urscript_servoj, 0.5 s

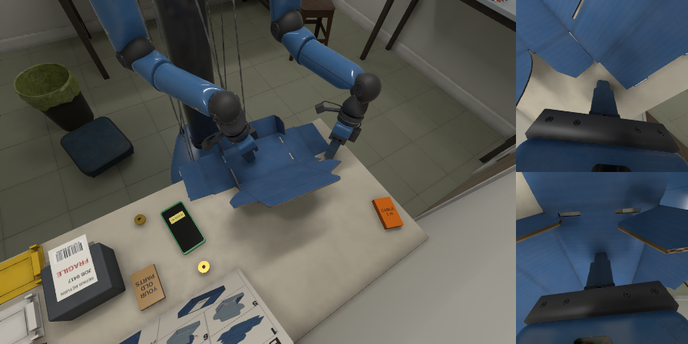R joints -21 -3 101 11 -86 -69, 423 -34 818, 13 26 -96, -99 1 -14, 0. L joints 6 10 86 17 -88 22, 535 195 822, 17 -28 -94, -43 84 -33, 0. Torso joints 720. Base. Camera 773 -260 1453, -40 30 -87, 51 86 6
servoj([-0.3742, -0.0499, 1.7710, 0.1975, -1.4987, -1.2006]) # right
rq_move(255) # right
servoj([0.1017, 0.1804, 1.5003, 0.3021, -1.5377, 0.3839]) # left
rq_move(255) # left
set_torso([0.720])
set_base([0.000, 0.000, 0.0000])

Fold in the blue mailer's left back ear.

servoj([-0.3711, -0.0465, 1.7371, 0.2097, -1.4720, -1.2075]) # right
servoj([0.1151, 0.1164, 1.5560, 0.2942, -1.5172, 0.4149]) # left
rq_move(251) # left
set_torso([0.719])
